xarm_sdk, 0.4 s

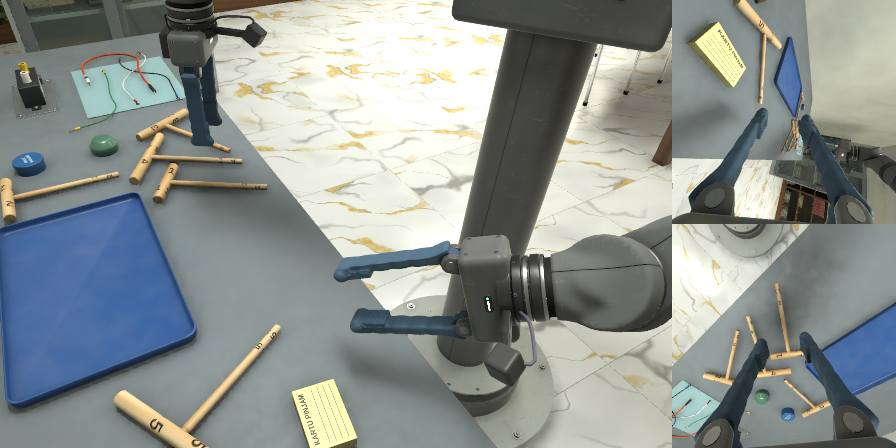R 392 -451 123, 1 -2 -100, 91 42 0, 50. L 602 -88 112, 17 -92 -35, -12 -38 92, 50. Camera 952 50 526, -69 -33 -64, -44 90 1
right.set_servo_cartesian([391.7, -451.3, 122.6, -179.9, 1.4, 114.7])
right.set_gripper_position(341)
left.set_servo_cartesian([602.3, -87.7, 111.8, 111.0, -10.1, 6.7])
left.set_gripper_position(345)

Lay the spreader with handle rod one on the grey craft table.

finish()
